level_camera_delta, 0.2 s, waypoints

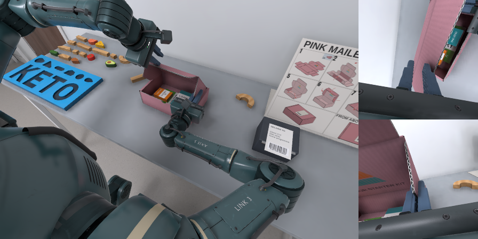R 68 430 454, 48 -5 87, 87 -3 -49, 2. L -74 300 481, 28 78 55, -37 62 -69, 18. Base. Camera 1303, -1 80 61, 100 1 0

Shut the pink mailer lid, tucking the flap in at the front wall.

R500499501499500500498 L500514499499499500512 B500500500
